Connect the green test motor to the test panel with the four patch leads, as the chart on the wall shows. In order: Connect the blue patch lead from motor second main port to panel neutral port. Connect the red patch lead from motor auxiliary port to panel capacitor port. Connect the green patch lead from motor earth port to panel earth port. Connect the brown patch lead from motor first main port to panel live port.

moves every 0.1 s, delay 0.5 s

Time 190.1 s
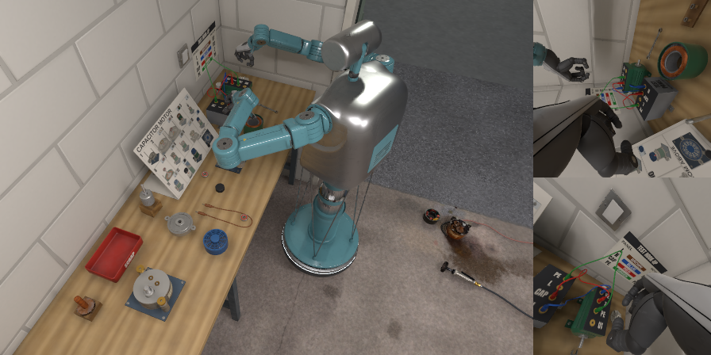C552 R479758618507599508422500563014t517527606i517568607m506543574e563733611 L458770554429570507490500401014t517474607i517432608m506456575e473736456

B471562548
B471561548
B472559547
R501500501 B473556544
B475553541
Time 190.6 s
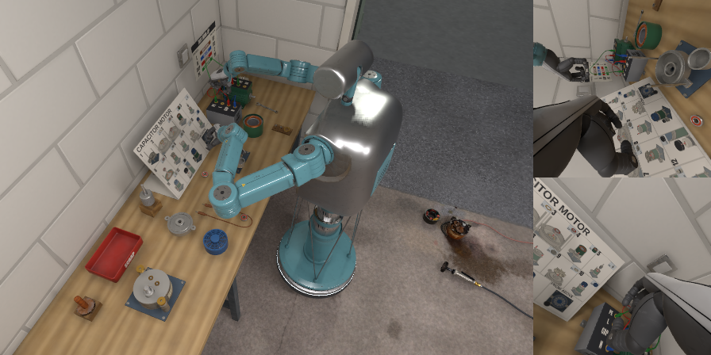C552 R452758556505599510412500547014t517527606i517568607m506543574e538733570 L444770489429570494509500400014t517474607i517432608m506456575e476736401

B478548538
B480543534
B483536529
B487529523
B491522517
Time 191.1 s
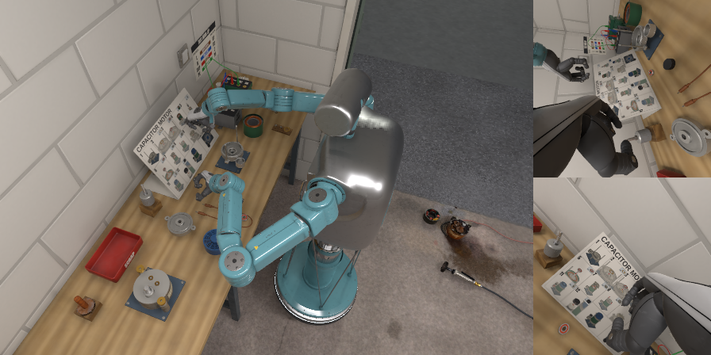C552 R439758497503599510405500531014t517527606i517568607m506543574e521733525 L442770429431571482526501403014t517474607i517432608m506456575e490736348

B494514511
hold
hold
hold
hold
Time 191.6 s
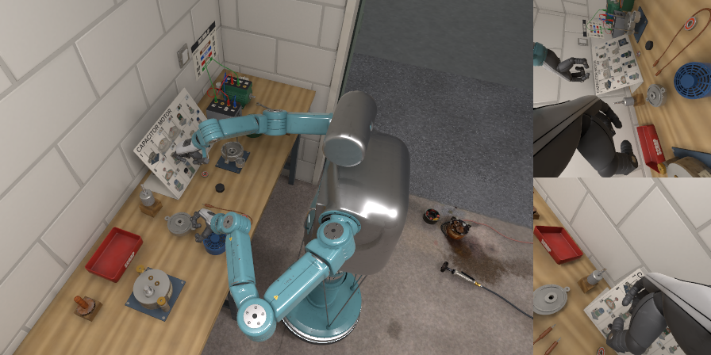C552 R436758465502599511402500522014t517527606i517568607m506543574e514733497 L446770398433571476535501406014t517474607i517432608m506456575e502736318

hold
hold
hold
hold
hold
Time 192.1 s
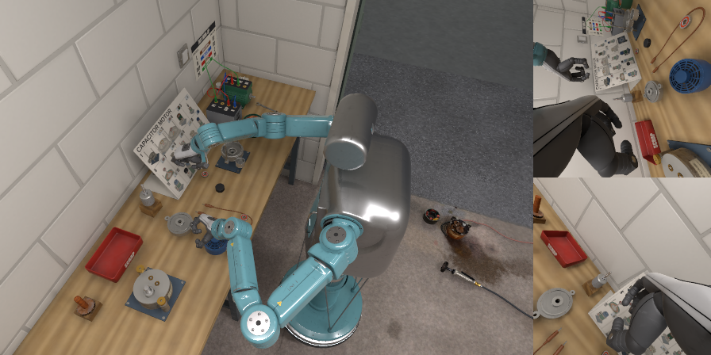C552 R436758465502599510402500522014t517527606i517568607m506543574e514733496 L446770398433570475535500406014t517474607i517432608m506456575e502736317

R501503500498504501500
R503506501496508501500
R504510502494512502500
R505512502492514503500
R507516502491516503500
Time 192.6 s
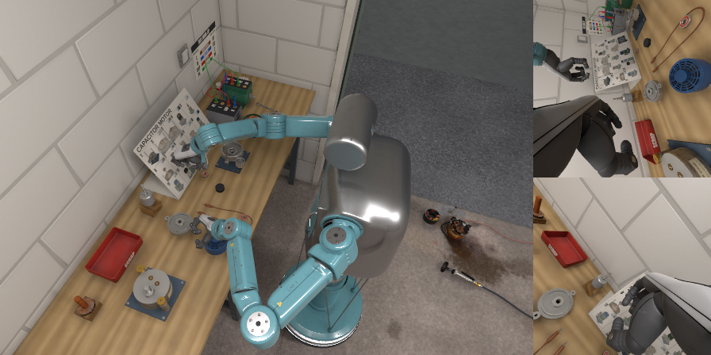C552 R436758464502599510402500522014t517527606i517568607m506543574e514733496 L446770397433570475535500406014t517474607i517432608m506456575e503736316

R508518503491517504500
R508521503492517504500
R509524503492517505500
R510526503493517505500
R511528503493516506500
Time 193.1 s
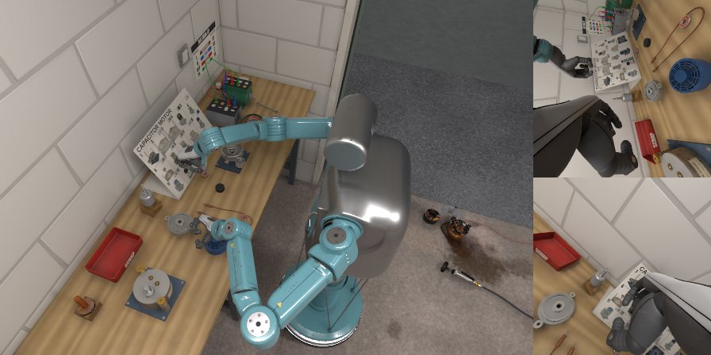C552 R438763464499600498409500542014t517527606i517568607m506543574e516740497 L446770397434571475535500406014t517474607i517432608m506456575e503736316

R511529503493516506500
R512530503494517507500e513525504
R512531503494517507500
R511532503494517507500
R510533503495517508500
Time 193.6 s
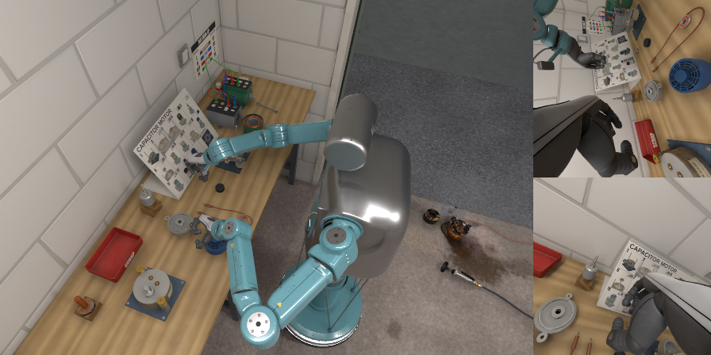C552 R443777466485598485429500570014t517527606i517568607m506543574e520753500 L446770397434571475535500406014t517474607i517432608m506456575e503736316

R510533502496516508500
R510533502496516508500
R509532502496517509500
R508532502497517509500e513517491
R508532501498517509500e511514489
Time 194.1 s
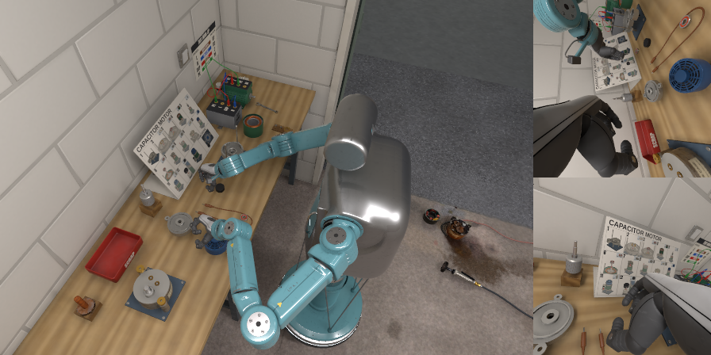C552 R448794467467593483454500589014t517527606i517568607m506543574e528767501 L446770397434571475535500406014t517474607i517432608m506456575e503736316

R506531501499515508500
R505529501499513507500
R503526500499510506500
R502523500500506504500
R501514500500503501500
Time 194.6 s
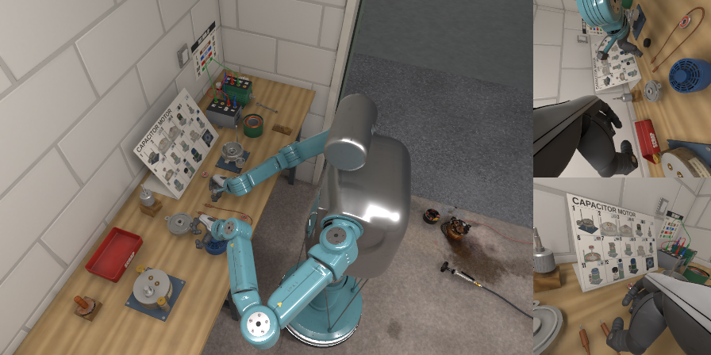C552 R452809468450586489480500598014t517527606i517568607m506543574e536777496 L446770397434571475535500406014t517474607i517432608m506456575e503736316

R501506500500501500500
hold
hold
hold
R493502500500503504500e494495497
